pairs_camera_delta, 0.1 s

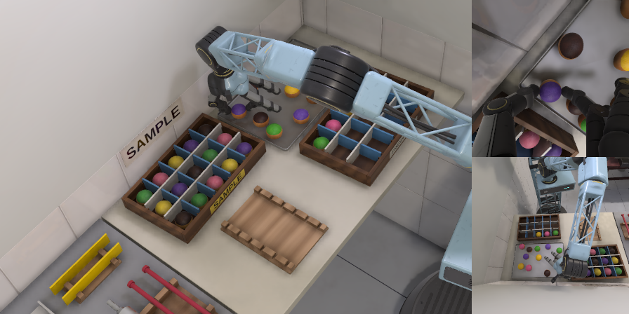R 6 -147 2029, 20 51 84, 98 -14 -15, 40, tips 0 -33 176, 30 119 162, 0 31 178, -30 115 165. Base. Camera 1508, -13 -63 -77

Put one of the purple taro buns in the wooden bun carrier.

position x=-3 y=-14 z=-17 grip=-15 thumb thumb_x=+0 thumb_y=+4 thumb_z=-1 index index_x=+0 index_y=-8 index_z=+5 middle middle_x=+0 middle_y=-5 middle_z=-1 ring ring_x=+0 ring_y=+2 ring_z=-2
